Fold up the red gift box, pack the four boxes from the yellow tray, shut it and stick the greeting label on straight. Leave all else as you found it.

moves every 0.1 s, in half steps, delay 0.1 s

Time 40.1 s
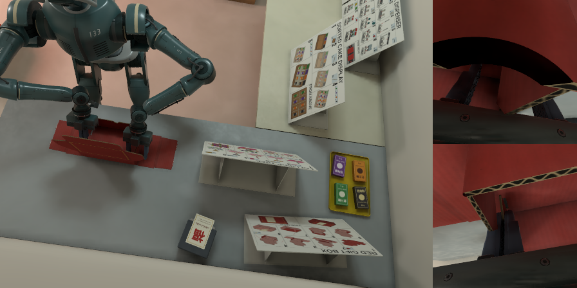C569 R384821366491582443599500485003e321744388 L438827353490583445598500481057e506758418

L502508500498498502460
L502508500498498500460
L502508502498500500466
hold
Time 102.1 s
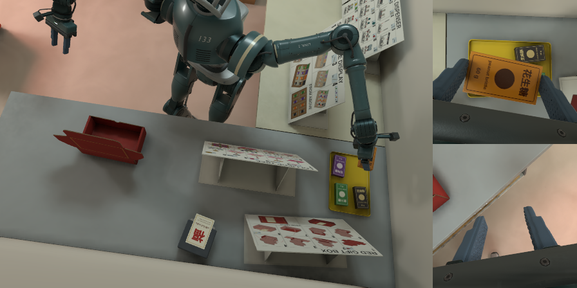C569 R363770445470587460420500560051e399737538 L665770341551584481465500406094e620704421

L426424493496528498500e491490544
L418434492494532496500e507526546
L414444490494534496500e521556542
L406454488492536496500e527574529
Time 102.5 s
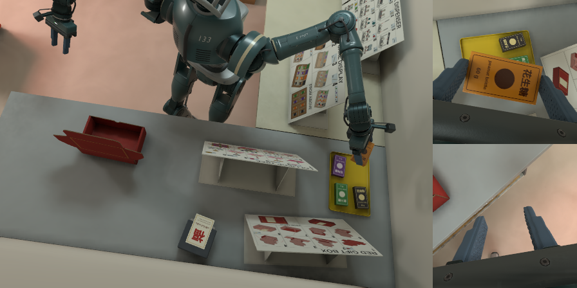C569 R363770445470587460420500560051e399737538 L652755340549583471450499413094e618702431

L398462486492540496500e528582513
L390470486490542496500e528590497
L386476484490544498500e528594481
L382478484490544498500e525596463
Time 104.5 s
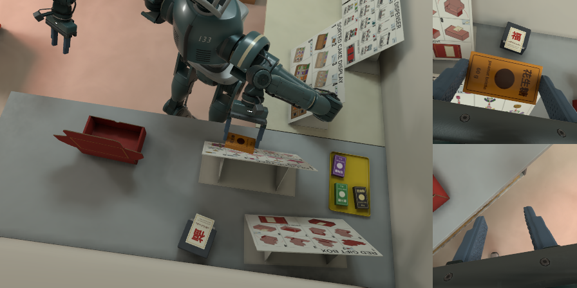C569 R364770445470587460420500560051e399737538 L533737338483569430403500523094e608735368

L391518536510504496500e382458424
L391520536512506498500e391450448
L393520534512506498500e399444464
L395524532512506498500e402442478
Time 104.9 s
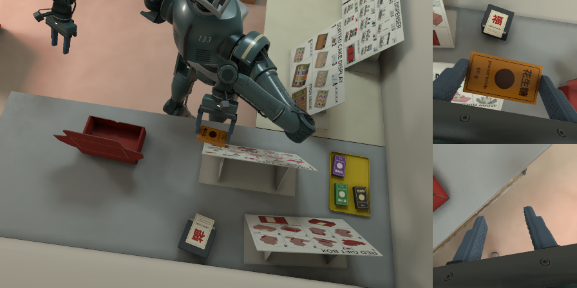C569 R363770445470587460420500560051e399738538 L514740344484574435403501525094e582729349

L397528532510504500500e408442488
L397536530510502500500e410444496
L399542528510502500500e414444504
L402548524508502500500e410450512
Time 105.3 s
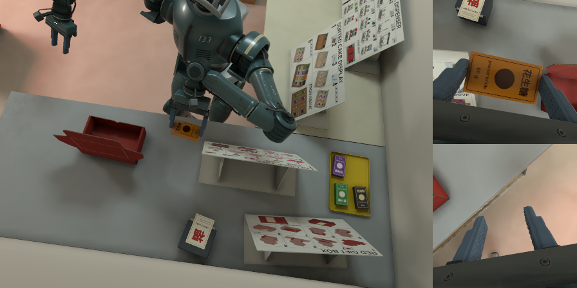C569 R363770445470587460420500560051e399738538 L489746351484580442404501527094e561717346

L406552522506500500500e410474508
L408560520506498500500e402502506
L406566518506498500500e400520506
L408568518506498500500
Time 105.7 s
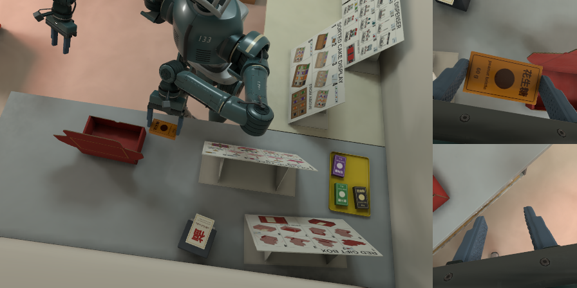C569 R364770445470587460420500560051e399738538 L469757355486582445403501526094e542710347

L408568520506498502500
L408568518506498502500
L408568518506498502500
L408568518504496500500
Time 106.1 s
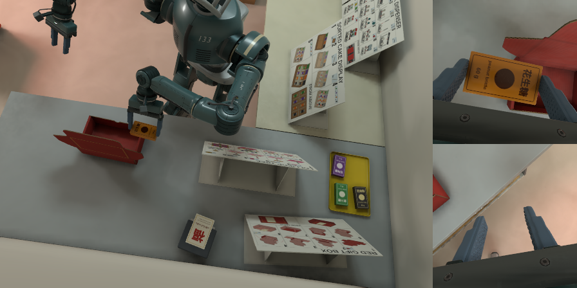C569 R363770445470587460420500560051e399738538 L450771359488584447403500524094e522717350

L408568518504496500500
L408570518506498500500
L410568518506498502500
L418562516504498502500
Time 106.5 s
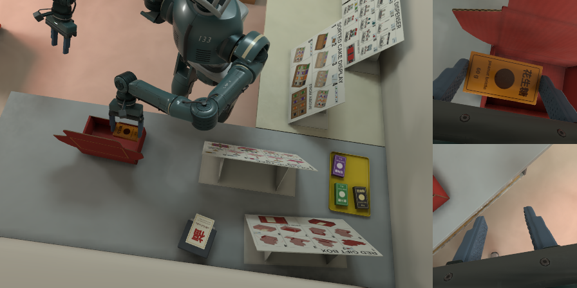C569 R363770445470587460420500560051e399738538 L432785362490586449402501521094e504726358

L432552513504498502500
L458532509
hold
hold
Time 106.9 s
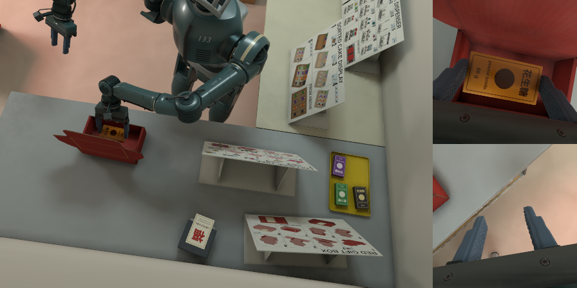C569 R363770445470587460420500560051e399738538 L418795365491586451402500519094e493734367

L502502500502500500500
L498506496
L494522480
L489544462
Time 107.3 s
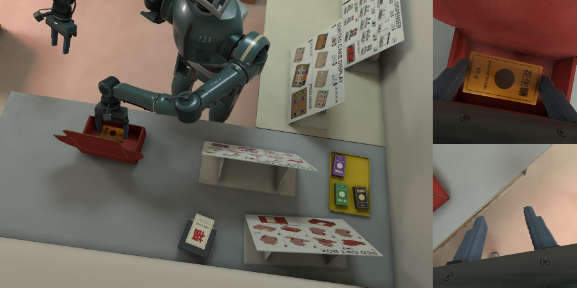C569 R363770445470587460420500560051e399738538 L418796364490587451402500519094e493735367

L489568456
L489582464
L494588480
L498584492
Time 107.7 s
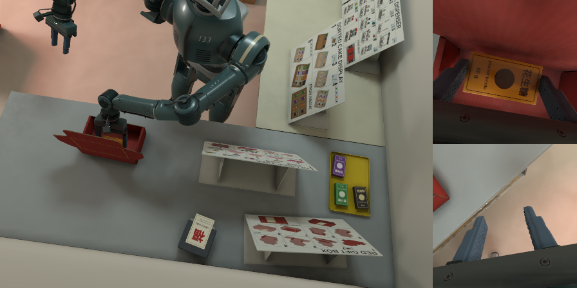C569 R363770445470587460420500560051e399738538 L416808357491587452402500519094e492742368

L500568500
L500548500500500500514
L500524500
hold
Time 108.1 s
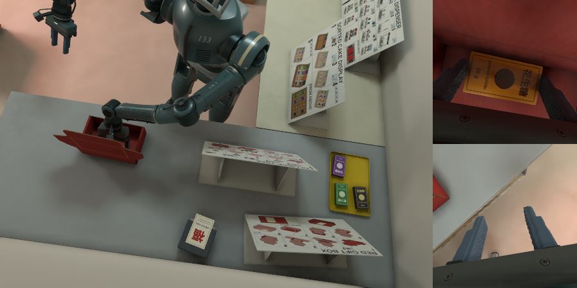C569 R363770445470587460420500560051e399738538 L415823355491587451402500519097e491751371

hold
L500500500
hold
hold
L502464502
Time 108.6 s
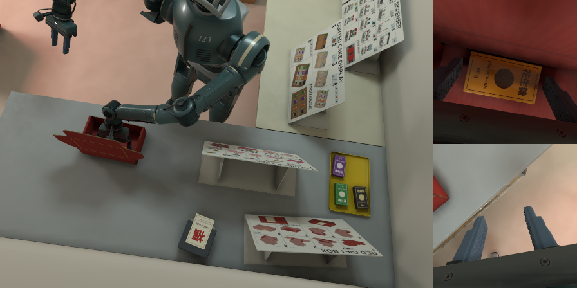C569 R363770445470587460420500560051e399738538 L415824355491587451402500519108e490751372

L502426506
L502400518
L509400530
L523406534500504500500
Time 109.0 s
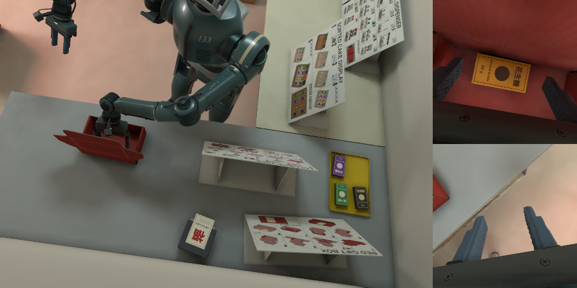C569 R364770445470587460420500560051e399738538 L416809358490587451402500519108e492744369

L543416531502512498500
L566426519504520496500
L582432504506526496500
L592436498506528496500
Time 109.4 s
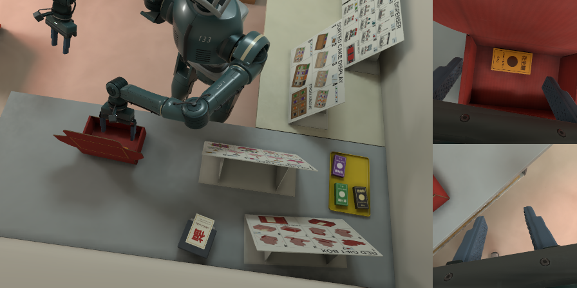C569 R363770445470587460420500560051e399738538 L426792364486588454404500529108e499732361

L594440498506530494500
L594440498506530494500
L594438498506530496500
L594438498506530496500
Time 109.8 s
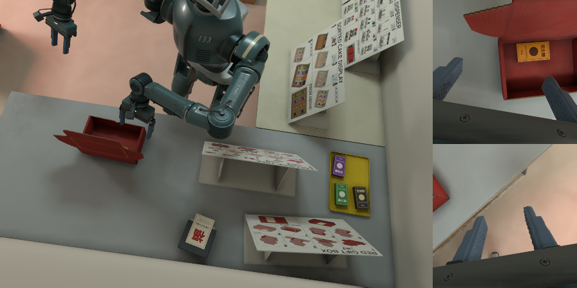C569 R363770445470587460420500560051e399738538 L445779363480590461413501549108e519724350

L594438498506530494500
L594438498506530494500
L594438498506530494500
L594440498506530494500
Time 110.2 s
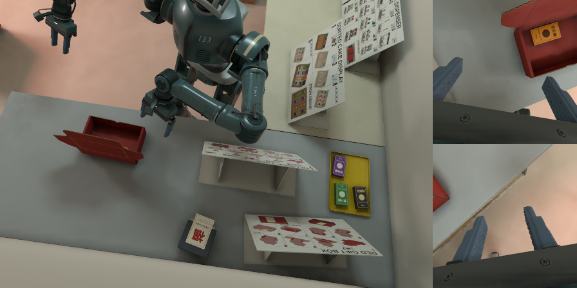C569 R363770445470587460420500560051e399738538 L462767363475591468423501564108e542719345

L596442498506528496500
L598448496506522496500
L600456492506516496500
L600466488
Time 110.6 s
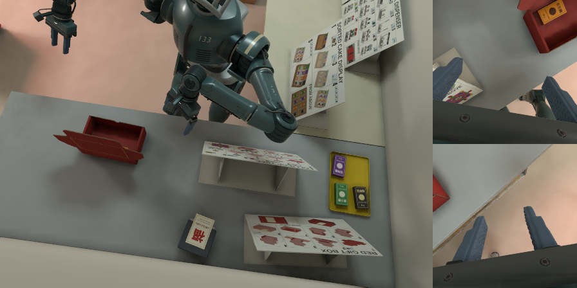C569 R363770445470587460420500560051e399738538 L484754363472593477438501579108e565718346

L602476484
L606486480500492500500
L608496476500486500500
L611504472500478500500
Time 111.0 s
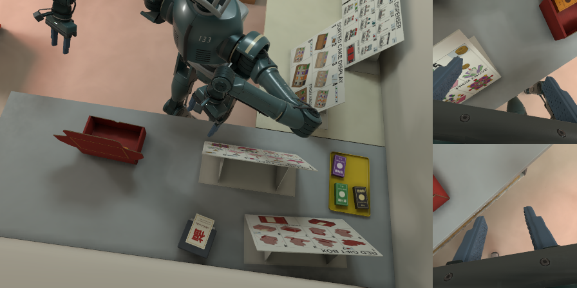C569 R363770445470587460420500560051e399738538 L506749360472593477438500578108e587723353

L611510470498474500500
L611512470498472502500
L613514470498472502500
L613512470498472502500e570556595
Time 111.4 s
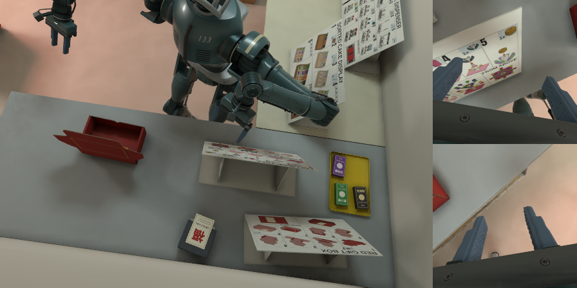C569 R363770445470587460420500560051e399738538 L529751354475592472425499566108e607733368

Re500496500 L613512472500470500500e556554589
L612512476506468500500
L612510478510466500500e536526583
L614510480514462500500e534508585
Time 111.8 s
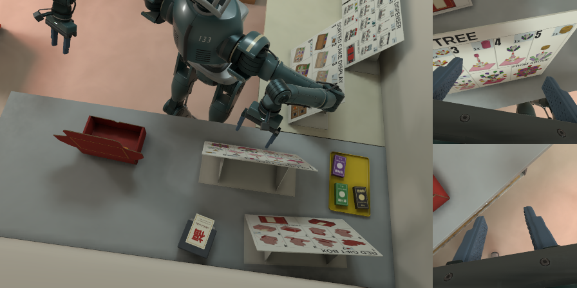C569 R363770445470587460420500560051e399737538 L552754349480593469412497548108e620744387

L616508482518460502500e528482585
L616506486522458502500e524462582
L616506488526456501500e517448568
L614506490530456501500e509436558
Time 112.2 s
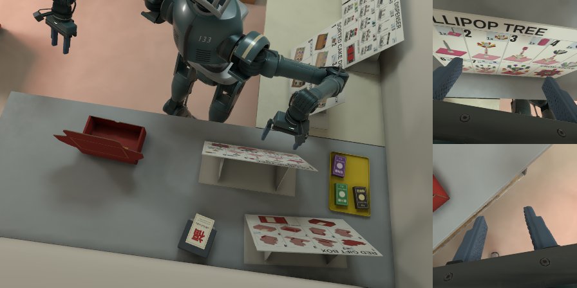C569 R364770445470587460420500560051e399737538 L576755346487596477402491520108e626742405

L614504492530454501500e501424542
L612504492530454501500e495416532
L612504492530454501500e488414518
L612504492530454501500e482414498
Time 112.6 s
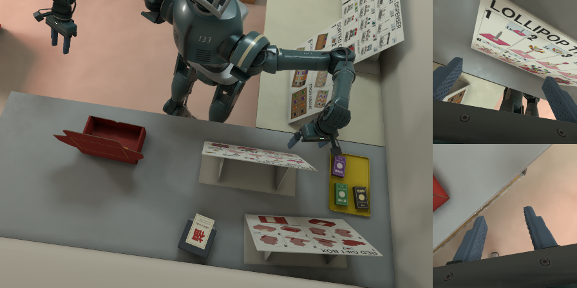C569 R364770445470587460420500560051e399738538 L597756344489599493401488490108e627727415

L610504492530454501500e478422480
L606510492526454499500e479444468
L602520494520456496500e481460464
L596534498514456492500e487480472
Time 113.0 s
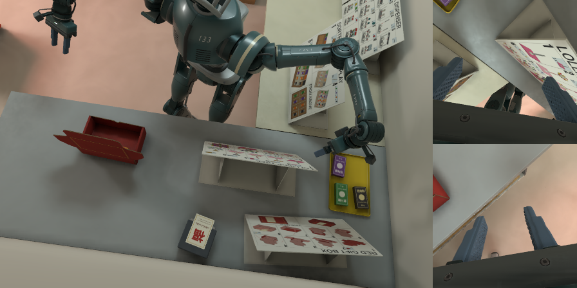C569 R363770445470587460420500560051e399737538 L623758343487598512412494452108e623712411

L590546500506456486500
L582560502498456480500
L576572504492456476500
L570584509483458470500
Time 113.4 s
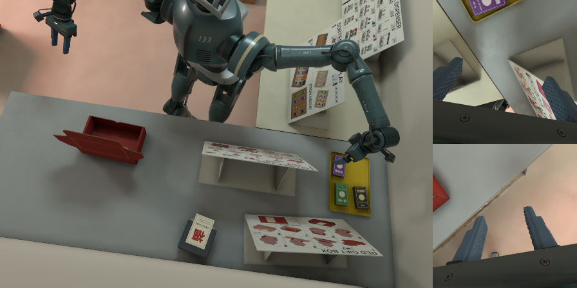C569 R364770445470587460420500560051e399738538 L641768343493599511432503427108e621710408

L566592511479458466500
L562596513477460462500
L560596513475460462500e504504524
L552586513477464466500e504506512
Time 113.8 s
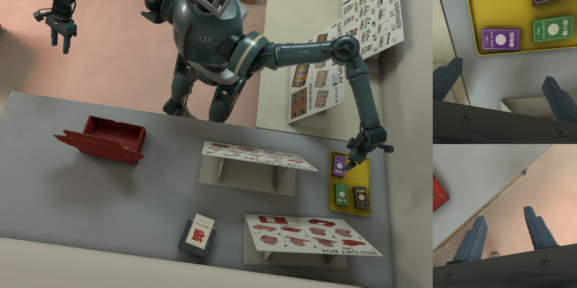C569 R363770445470587460420500560051e399738538 L655786345516599498458505410108e622710413

L542572511481470472500e502506500
L524544506488484482500e500502494
hold
hold
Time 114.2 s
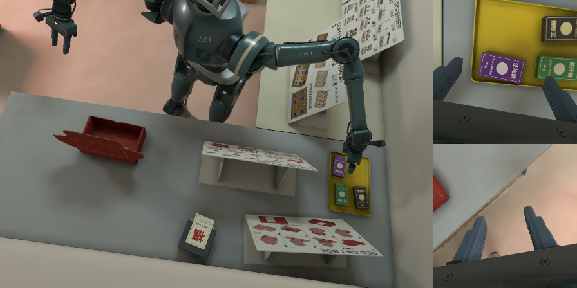C569 R364770445470587460420500560051e399737538 L663799347533594492475500403108e623711414

hold
L500534500
L502570500
L502592498
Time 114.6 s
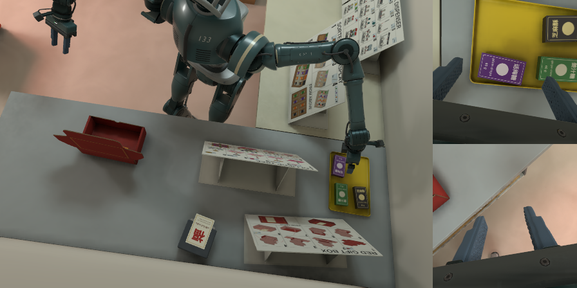C569 R363770445470587460420500560051e399737538 L663801347533594491475500403108e623712413

L500590500
L500576500e503534466
L500558500e503532474
L500536500
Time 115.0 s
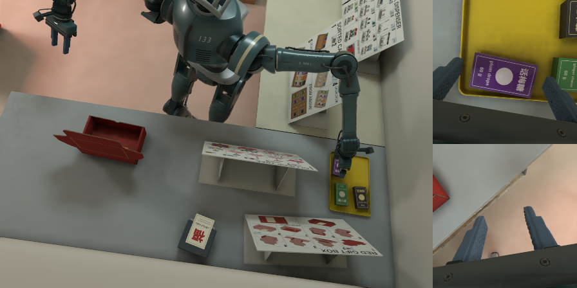C569 R363770445470587460420500560051e399738538 L663820347533594491475500403108e624719406

L498520502
hold
L500502500
hold
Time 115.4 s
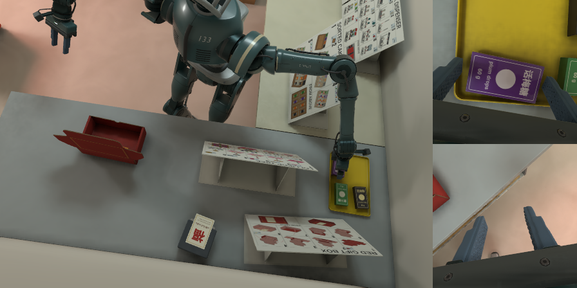C569 R363770445470587460420500560051e399737538 L663824347533594491475500403108e624722403

L500500500502498500472
hold
L500500500500500500500
hold
hold
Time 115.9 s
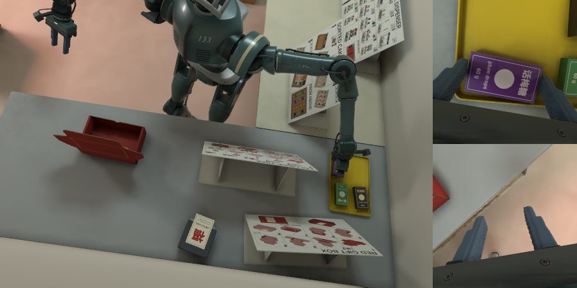C569 R363770445470587460420500560051e399737538 L663824347533594492475501403095e624722403

hold
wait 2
L500464500
L498428500
L490404504502504504500e499462550
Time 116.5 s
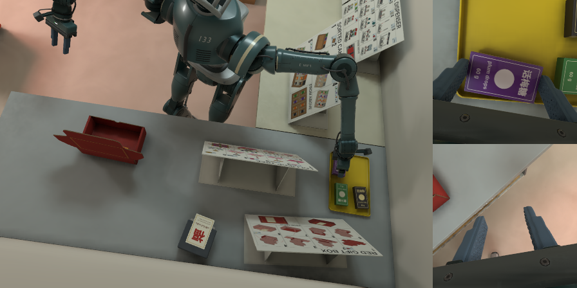C569 R364770444470587460420500560051e399738538 L663820347533594492475501403094e624721404

L476400508506510512500
L456404517512520524500
L436412525517528534500
L423416530521532540500
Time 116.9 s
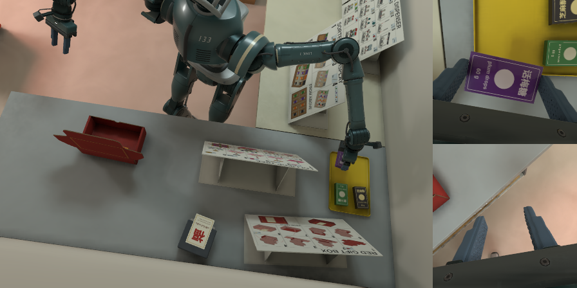C569 R364770445470587460420500560051e399737538 L658802349525597494468502405094e623713415

L415418530521536542500e499494530
L411426528519540538500
L408436524515544534500
L404446520509548526500
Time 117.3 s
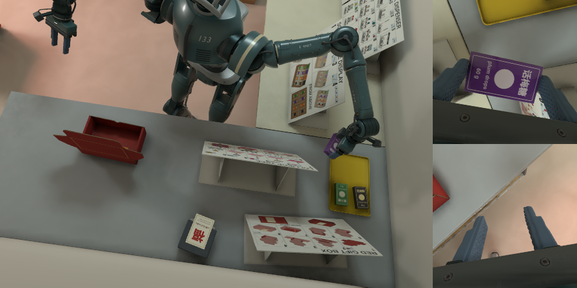C569 R364770445470587460420500560051e399737538 L639783356496600506441502419094e622710422

L400454514504552518500
L394466508496554512500e498500520
L392476504492558508500
L390480500488560504500
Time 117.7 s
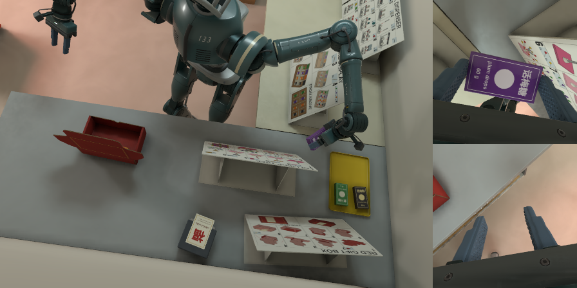C569 R363770445470587460420500560051e399737538 L618775358488599509416495446094e621708426

L390482498486562502500
L388482498486562504500
L388482498486562504500e508518484
L388482498486560504500e509522472
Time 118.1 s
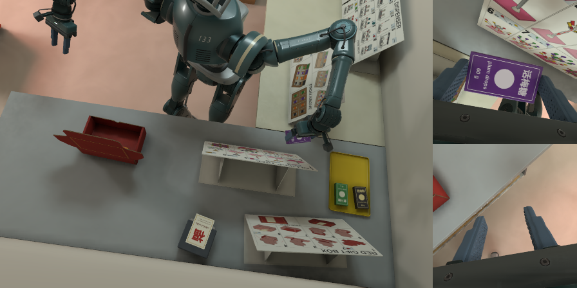C569 R363770445470587460420500560051e399737538 L596770358490599505401491488094e621708427

L388482498486560504500
L388482498486562504500
L386484498486562504500
L386482496486560504500
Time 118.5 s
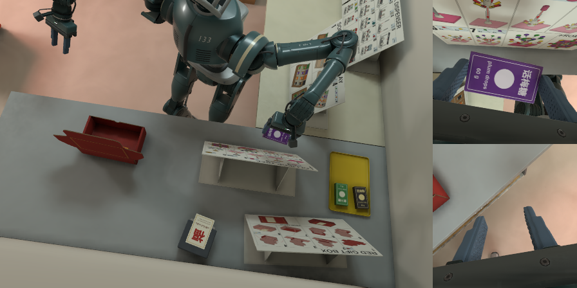C569 R363770445470587460420500560051e399738538 L573767357490599499406491533094e623712420

L386482498486560504500
L388482500486558504500
L388482502486554504500e475548374
L396484506488546504500
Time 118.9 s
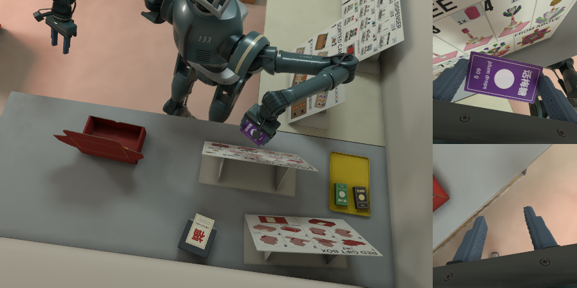C569 R363770445470587460420500560051e399738538 L550763357487599494428495569094e622717401

L402484510490538504500
L410486516492526506500
L414486520492518508500e397610368
L416488522492514508500e382586388
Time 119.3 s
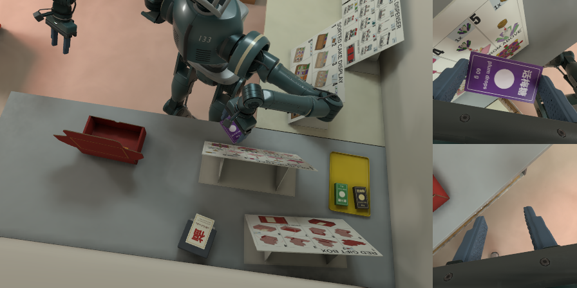C569 R363770445470587460420500560051e399737538 L530760360482598491447498585094e611733372

L407484528492510508500e372548403
L397484536494504508500e374502420
L393490538494498508500e383478436
L393498534496494510500e395462456
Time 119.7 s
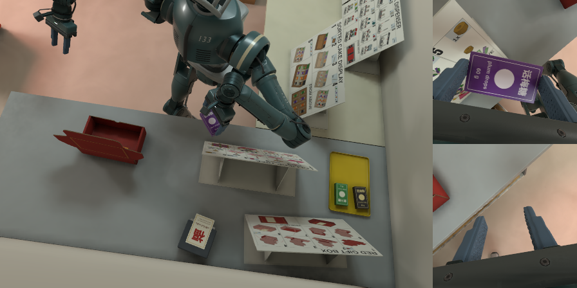C569 R363770445470587460420500560051e399737538 L510757366476596487451500587094e586744351

Re500500500 L395510528498490508500e405454470
L396518520498484506500e412450478
L398530512498478506500e404470486
L398540506498474504500e396494490
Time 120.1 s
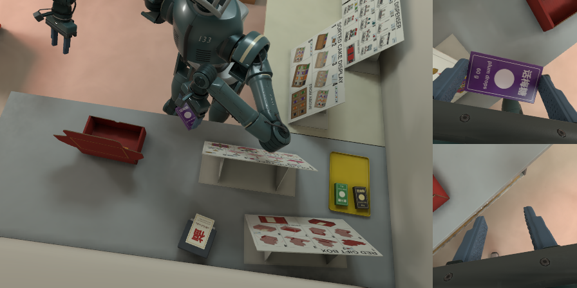C569 R364770445470587460420500560051e399738538 L488759371474595481444501583094e564735343

L398548500500470502500e398490498
L398554496500468502500e404492504
L400554496500468502500
L400556496502468502500
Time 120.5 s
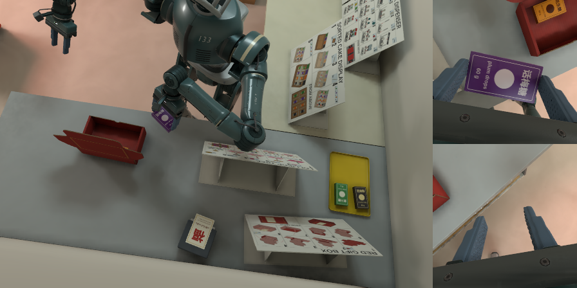C569 R363770445470587460420500560051e399738538 L467769371478594475427501569094e543732343

L400556496502466502500
L400556496500466502500
L400556496500468502500
L400556496500468502500
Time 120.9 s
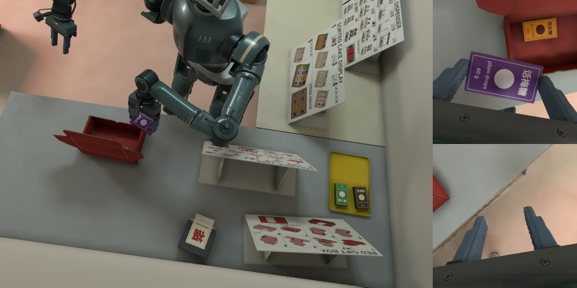C569 R363770445470587460420500560051e399738538 L447780370484594470413501550094e522736347

L400556496502466502500
L402556496500466502500
L410552498500470502500
L422546498500476502500
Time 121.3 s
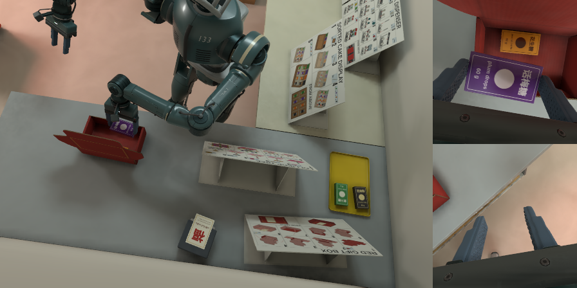C569 R363770445470587460420500560051e399738538 L426791369491594467404501528094e503741358

L452530497502484502500
hold
hold
hold
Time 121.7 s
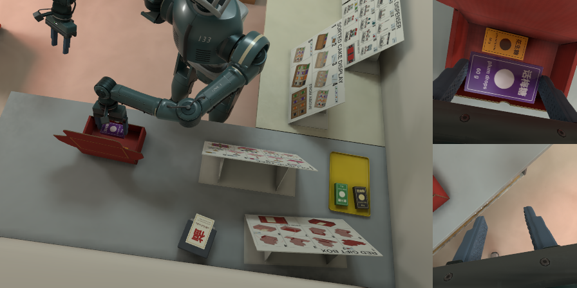C569 R363770445470587460420500560051e399738538 L418795369493594466402500519094e493744367

hold
L500502500
L500502500
L498502500
L498502500
hold
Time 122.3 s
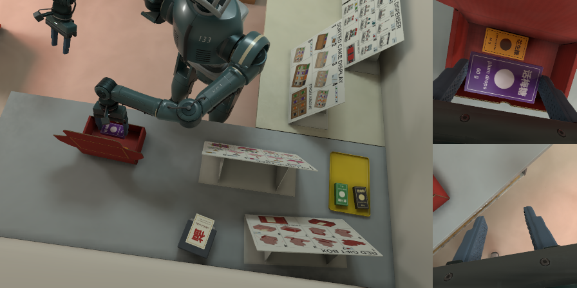C569 R364770445470587460420500560051e399738538 L418796369493594467402500519094e494744366

hold
hold
L500528502
L500556504
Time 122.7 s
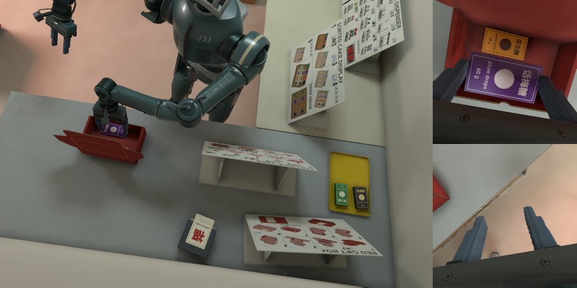C569 R363770445470587460420500560051e399738538 L418796369493594467402500519094e494744366

L502578504
L500584504
L500582502
L500574502
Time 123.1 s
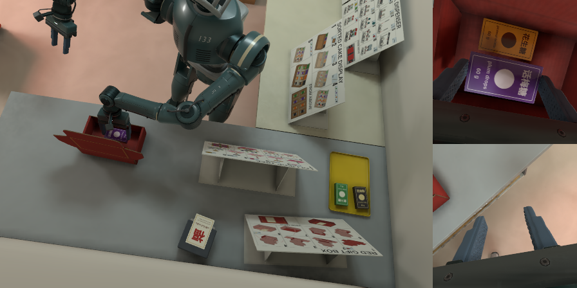C569 R363770445470587460420500560051e399738538 L418810369494594467402500518094e494751368

L500556500
L500540502500500500514
L500520500
hold
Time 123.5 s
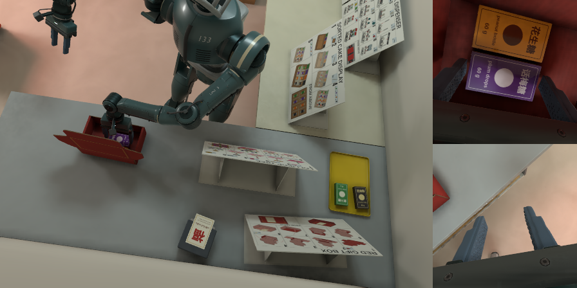C569 R363770445470587460420500560051e399738538 L418823369494594467402500518097e493758370

hold
hold
L500500500
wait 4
L502498500
hold
L500498500
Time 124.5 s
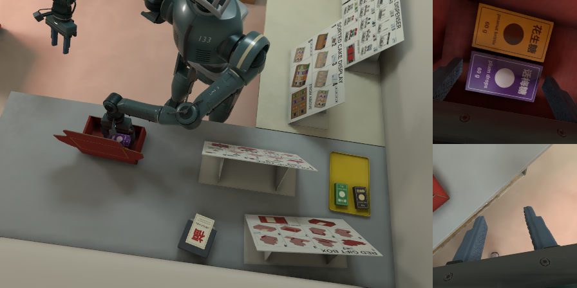C569 R363770445470587460420500560051e399738538 L418824370494594467402500519108e493758371

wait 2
L500464500
L500426500
L500398498
L506396498
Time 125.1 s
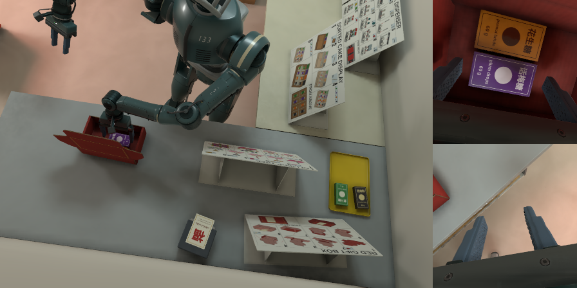C569 R363770445470587460420500560051e399738538 L418816370494594467402500519108e493754369

L526404495
L552418493
L576432488502502498500
L592442486504502498500
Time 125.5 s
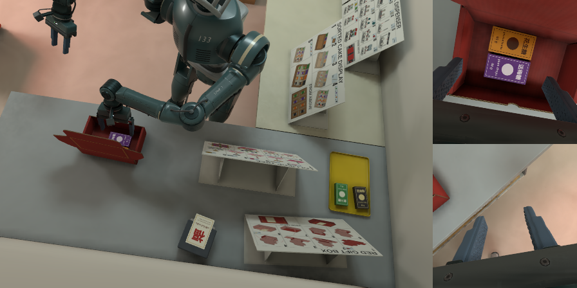C569 R363770445470587460420500560051e399738538 L421798369493594467402500519108e498745362

L600448486
L600448486502500498500e581468448
L600446486504500498500e585448456
L600448486504500498500e589444462
